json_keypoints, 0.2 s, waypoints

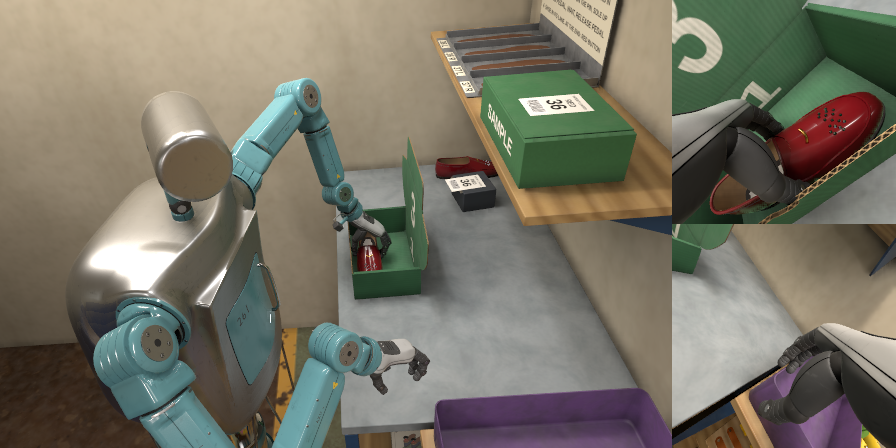R 420 -61 1043, 9 6 -99, 81 58 11, 52, tips 15 13 124, 21 80 125, 4 80 125. L 292 497 888, -14 -3 -99, -97 -21 14, 61, tips 15 -7 124, 21 -84 126, 4 -83 125. Base. Camera 476 -703 1901, -18 78 -60, 98 16 -8
{"right": {"points": [409.1, -67.9, 1162.6, 391.3, -81.9, 1039.4, 449.3, -40.5, 1047.2], "thumb": [15.1, 13.3, 124.4], "index": [21.0, 79.7, 125.3], "middle": [4.1, 80.2, 125.2]}, "left": {"points": [308.8, 500.4, 1006.6, 252.7, 488.0, 893.6, 331.5, 505.2, 882.0], "thumb": [15.5, -6.9, 124.2], "index": [21.1, -83.6, 125.6], "middle": [3.8, -83.0, 125.2]}, "base": [0.0, 0.0, 0.000]}

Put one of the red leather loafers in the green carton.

{"right": {"points": [409.2, -68.3, 1162.8, 391.1, -82.3, 1039.6, 449.6, -40.6, 1047.4], "thumb": [15.4, 13.4, 124.2], "index": [20.9, 79.2, 124.5], "middle": [4.1, 80.4, 125.3]}, "left": {"points": [308.9, 500.4, 1029.6, 251.2, 487.7, 916.9, 333.0, 505.6, 904.8], "thumb": [15.5, -7.9, 124.2], "index": [21.1, -86.5, 125.5], "middle": [3.8, -87.5, 125.2]}, "base": [-0.1, 0.2, 0.000]}
